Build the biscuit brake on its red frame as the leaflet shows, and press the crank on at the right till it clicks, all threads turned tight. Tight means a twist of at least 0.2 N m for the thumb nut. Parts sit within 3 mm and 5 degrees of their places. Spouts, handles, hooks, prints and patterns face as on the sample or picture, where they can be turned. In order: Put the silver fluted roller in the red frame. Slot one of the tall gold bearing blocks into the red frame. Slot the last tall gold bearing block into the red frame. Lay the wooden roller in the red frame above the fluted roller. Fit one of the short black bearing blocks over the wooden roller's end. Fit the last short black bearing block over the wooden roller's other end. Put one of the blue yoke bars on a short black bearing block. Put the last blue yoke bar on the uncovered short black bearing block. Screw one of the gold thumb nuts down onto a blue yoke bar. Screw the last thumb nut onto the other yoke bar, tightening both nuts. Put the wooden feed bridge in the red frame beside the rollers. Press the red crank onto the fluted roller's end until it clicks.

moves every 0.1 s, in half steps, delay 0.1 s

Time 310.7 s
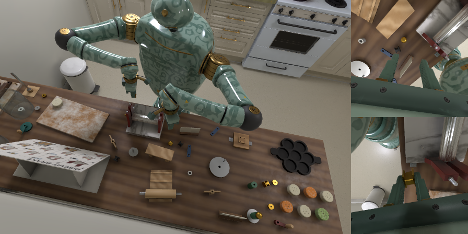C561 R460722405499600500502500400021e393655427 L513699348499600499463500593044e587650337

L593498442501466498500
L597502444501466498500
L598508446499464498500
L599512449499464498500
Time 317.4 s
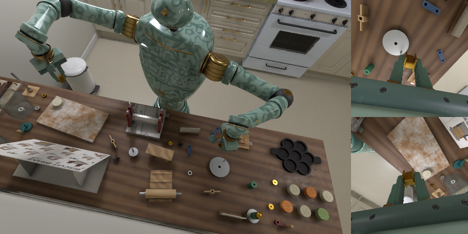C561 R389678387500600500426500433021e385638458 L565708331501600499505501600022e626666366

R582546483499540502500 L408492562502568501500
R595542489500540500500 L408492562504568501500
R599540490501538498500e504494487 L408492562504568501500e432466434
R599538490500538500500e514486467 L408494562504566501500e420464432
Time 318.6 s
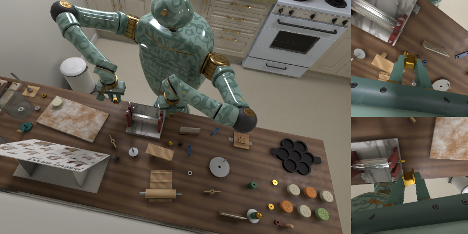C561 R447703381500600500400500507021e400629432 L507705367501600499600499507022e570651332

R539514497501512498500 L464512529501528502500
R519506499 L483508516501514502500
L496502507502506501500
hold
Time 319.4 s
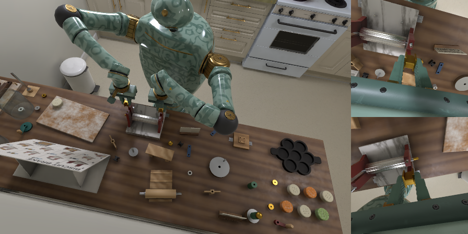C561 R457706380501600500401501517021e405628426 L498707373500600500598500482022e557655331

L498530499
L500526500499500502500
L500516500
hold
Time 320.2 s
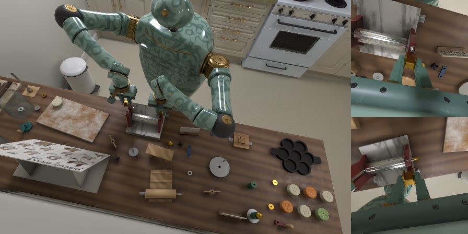C561 R457706380501600500401500517021e405628426 L498715373499600500598501482022e557660331

L502506501
L500506500
L500506500
hold
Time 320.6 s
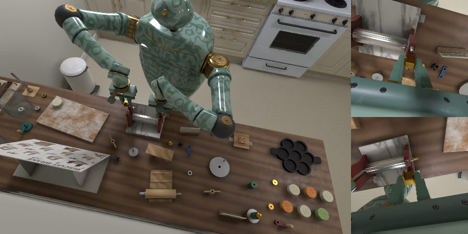C561 R457706380501600500401500517021e405628426 L498716372499600500598501482022e557661330

L504500501
L499500502
L497500503
L498500501
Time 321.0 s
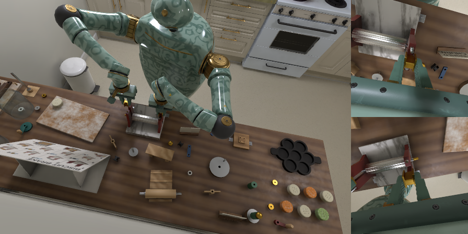C561 R457706380501600500401500517021e405628426 L498717372499600500598501482022e557662330

L500502500
L502502501
hold
hold
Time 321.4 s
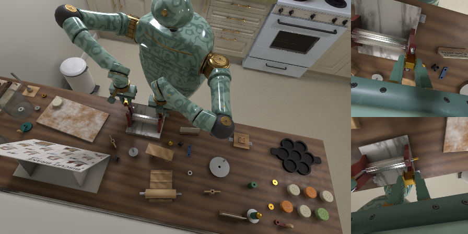C561 R457706380501600500401500517021e405628426 L498717372499600500598501482022e557662330

L500512500
L500528500
L499546502
L499556502
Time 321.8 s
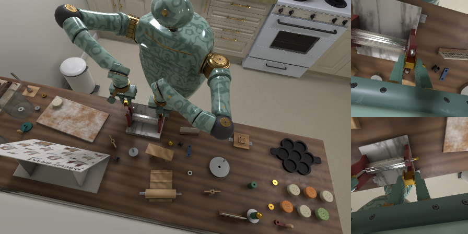C561 R457706380501600500401500517021e405628426 L498722372499600500598501482022e557667330

L502550501
L502538501
L499526502
L499516502
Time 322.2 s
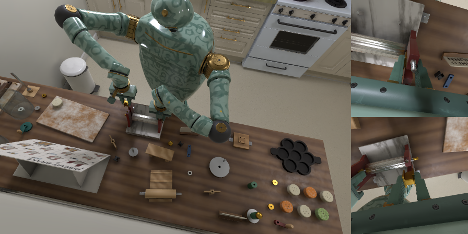C561 R457706380501600500401500517021e405628426 L498731372499600500598501482022e557673331

L502508501
hold
hold
hold
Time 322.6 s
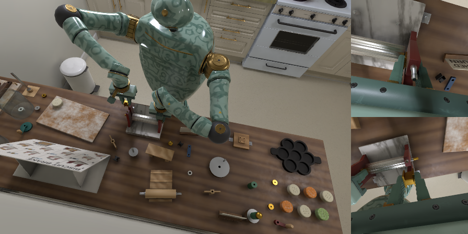C561 R457706380501600500401500517021e405628426 L498734372499600500598501482022e557675331

L499500502500500500510
L499500502500500500509
L500498500
hold
hold
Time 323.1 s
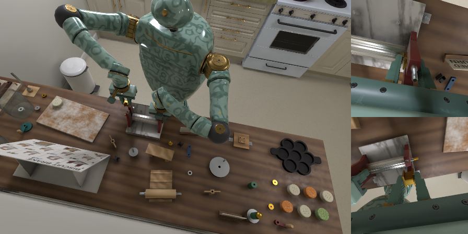C561 R457706380501600500401500517021e405628426 L498734372499600500598501482031e557675331

hold
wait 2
R501494504 L501490502
R502490507 L501478502
R502480509 L500458500e498474499
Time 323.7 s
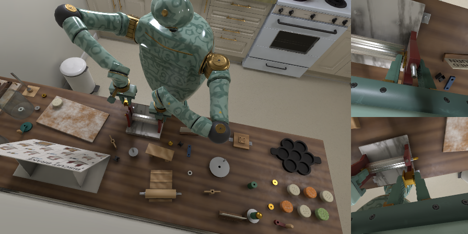C561 R457705381500600500401500517021e405627426 L498731372499600500598501482031e557673331

R502472509 L500442500
R500466506 L500434500
R499466502 L501434496501496498500
R498466493 L505442470501480498500
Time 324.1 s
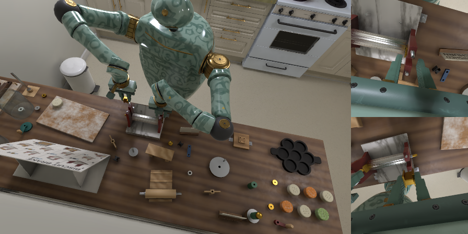C561 R457699382501600500401501517021e405624429 L498717372499600500599501483031e557663330

R497466489 L512456439500462500529
R498468487 L517484415500450500500
R496468484 L518508401501444498500
R493472481 L517522396501444498500
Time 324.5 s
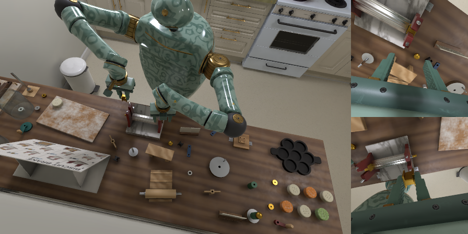C561 R456691379501600500401500517021e407621430 L501713355499600501598500519060e570659331

R492478479 L515528396498444499500
R494494484 L515532396498444499500
R499514489 L514532398498444499500
R501526498 L512532397498442499500
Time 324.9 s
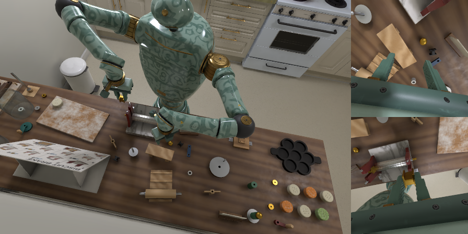C561 R455690376500600500401500517021e408621429 L504718335500600501585500553060e576662332

R503530505 L510534397498444499500
R503532509 L509534396498444499500
R505532512 L508534398498444499500
R504530514 L506534397498444499500
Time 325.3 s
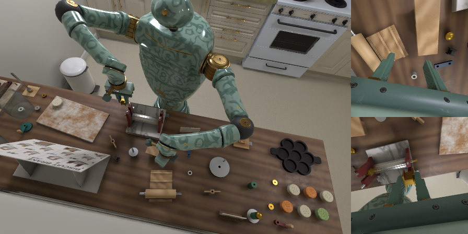C561 R455697376500600500401500517021e407624427 L507726312500600501554499584060e577665332

R504530514 L504536397498442499500
R506530514 L501534400496444499500
R506526514 L501532408496450499500
R505518512 L500524431498462499500
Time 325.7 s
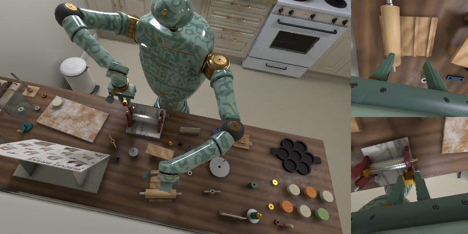C561 R457704380500600500401500517021e405627426 L509734287500600501510499599060e566670331

R502512507 L499516456498476499500
L498506480
hold
L499500502498500499500
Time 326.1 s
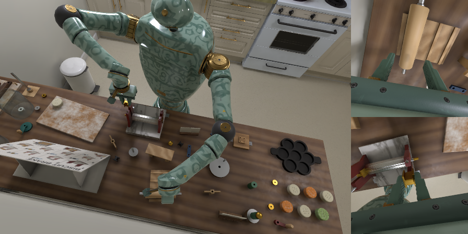C561 R457706380501600500401500517021e405628426 L509736281500600501499499600060e561672331

hold
hold
R501508502
R503518505498502499500
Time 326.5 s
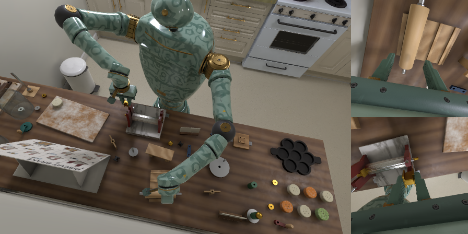C561 R457707380501600500401500517021e405628425 L509736281501600500499500600060e561672331

R503526505
R501530502
R501526502
R501516502
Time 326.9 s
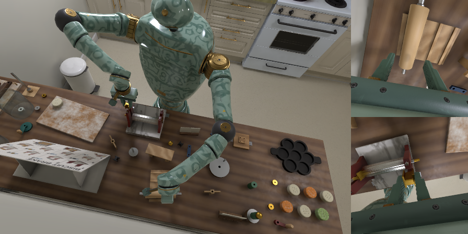C561 R457712381501600500402501518021e405631424 L509736281501600500499500600060e561672331

hold
hold
hold
R502502501
R502506501
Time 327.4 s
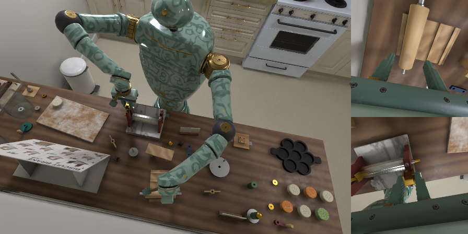C561 R457714381501600500402501518021e405632423 L509736281501600500499500600060e561672331

R499508502
R499506502
R504502501
hold
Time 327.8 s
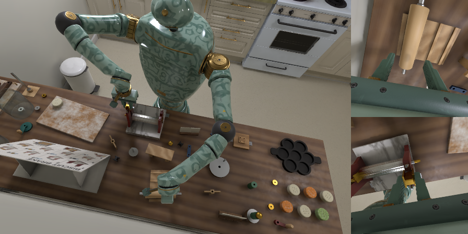C561 R457716381501600500402501518021e404633423 L509736281501600500499500600060e561672331

R499500502
R498500501
R499500502
R502502501
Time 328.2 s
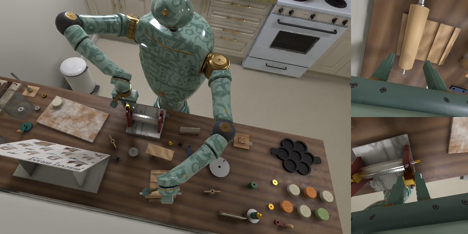C561 R457716381501600500402501518021e404633423 L509736281501600500499500600060e561672331

hold
hold
hold
R499512502
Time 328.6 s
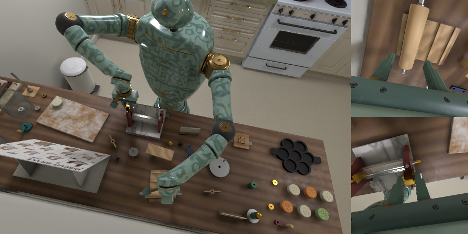C561 R457716381501600500402501518021e404633422 L509736281501600500499500600060e561672331

R501528502
R502548501 L500500500
R499558502
R501550502
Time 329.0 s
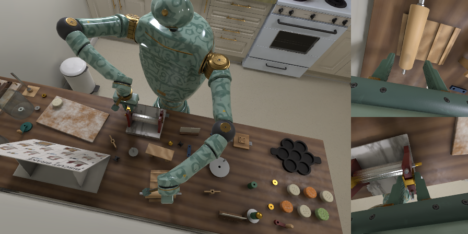C561 R457724381501600500402501518021e404637420 L509736281501600500499500600060e561672331

R501538502
R501526502
R501516502
R501508502
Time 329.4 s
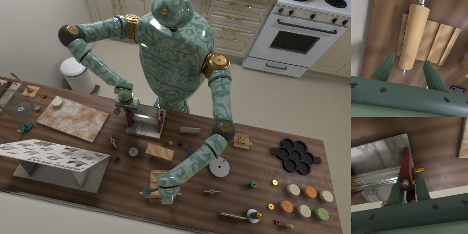C561 R457732381501600499402501518021e404643417 L509736281501600500499500600060e561672331

hold
hold
R501502502501500498510
R501502502501500498509
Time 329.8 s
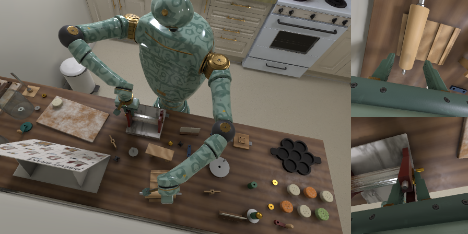C561 R457733381501600499402501518022e404643417 L509736281501600500499500600060e561672331

hold
hold
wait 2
R500488500 L496508501
R500476500 L492520500499500502500
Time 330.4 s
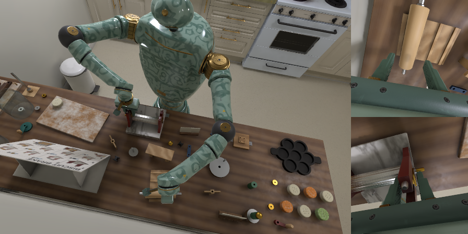C561 R457733381502600500402502518030e404643417 L509736281501600500499500600060e560672331

R502458501 L487538500
R502444501 L485550500498500501500
R500438500 L491550502
R499440502 L498540501
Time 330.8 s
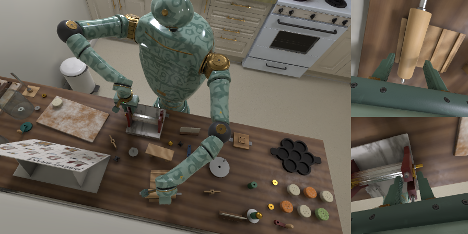C561 R458724381501600499402502518030e404638420 L506744281500600500499500600060e558676331

R502454501 L500528500
R502472501 L500518500
R500486500 L500508500
hold
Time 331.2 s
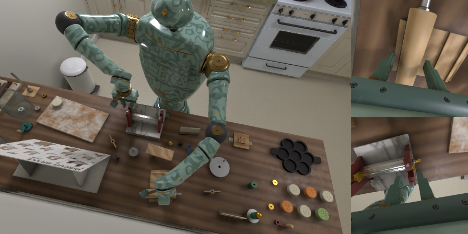C561 R458715381501600500402501518030e404632423 L506751281500600499499501600060e556680332

hold
hold
L500498500500498500460
L499498502500500500460
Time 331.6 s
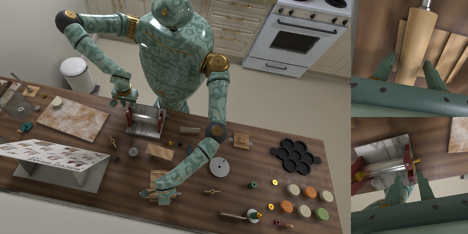C561 R458714381501600500402501518030e404632423 L506751281500600499499501600057e556680332

L499498502500500500460
L502498501500500500490
L502498501500500500490
L502498501500500500490
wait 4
R500490500500500500514 L499488502
